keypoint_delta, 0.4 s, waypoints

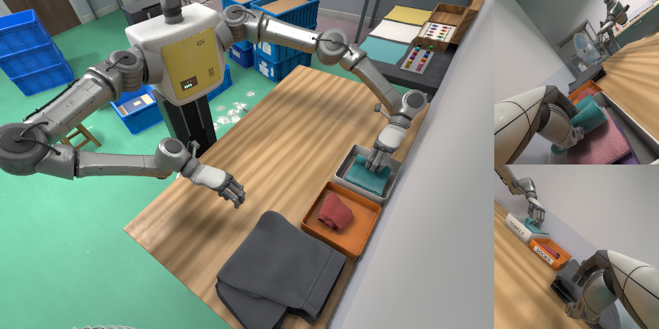R -91 675 416, 35 92 -17, 83 -39 -40, 40, tips 14 23 134, 25 79 135, 7 79 135, -11 79 132. L 385 713 549, -20 94 -27, 56 34 76, 7, tips 17 -43 132, 24 -65 135, 6 -67 135, -11 -62 132. Base. Camera 1601, -5 78 63, 100 7 0

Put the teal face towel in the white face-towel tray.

R500500500504498498496502502t500500500 L504510507500499499508504510t500489496i499508498m500504498r500500500 B500500500
